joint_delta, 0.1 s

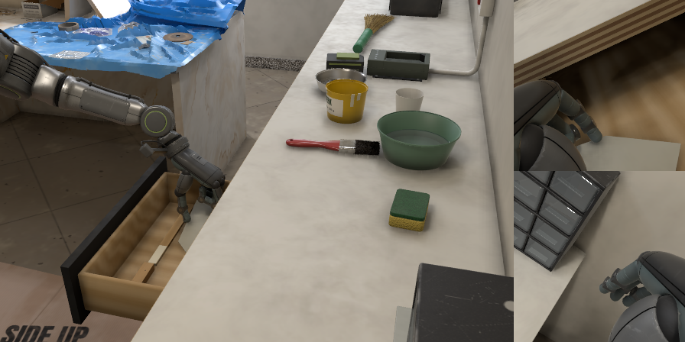R joints 29 49 99 44 -87 15, 688 -496 1124, 0 0 -100, 100 0 0, 114, tips 18 -13 147, 25 124 148, 5 125 149, -15 125 145, -33 123 122. L joints -11 43 79 70 -38 -19, 445 572 766, 1 -22 -98, -100 -4 0, 36, tips 19 -19 145, 19 -93 148, 8 -53 74, -12 -51 67, -26 -49 61. Torso joints 888. Camera 879 -454 1526, -24 83 -50, 96 27 -1

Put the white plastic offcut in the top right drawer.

L511485470504507471485t501485497i500516498m500500501r500500500l501500500
